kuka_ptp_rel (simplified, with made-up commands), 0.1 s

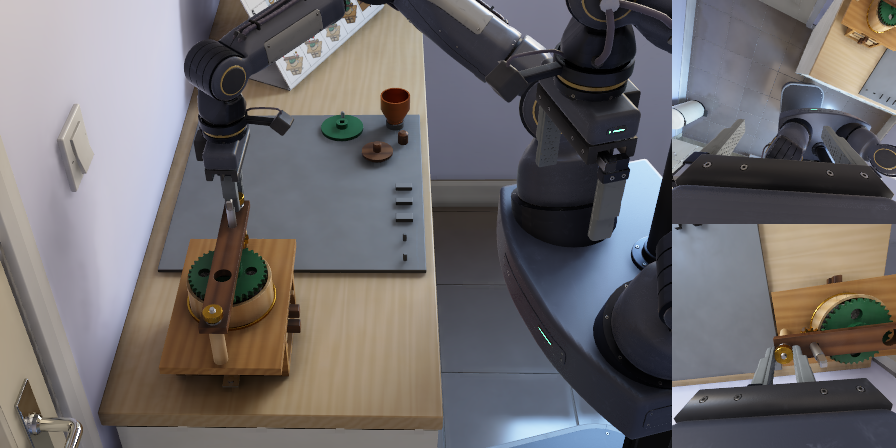R joints 29 49 52 76 -58 82 -132, 556 -254 189, -1 -2 -100, 34 94 -2, 24. L joints -23 -11 7 87 -17 112 24, 268 219 493, 0 0 -100, 0 -100 0, 110. Torso joints 583. Base. Camera 653 864 1070, -17 -74 -65, -97 25 -4

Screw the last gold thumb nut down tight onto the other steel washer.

R: PTP_REL {A1 -0.66, A2 -0.48, A3 -1.41, A4 -0.17, A5 1.08, A6 -0.51, A7 7.48}
R: GRIP(0.4)
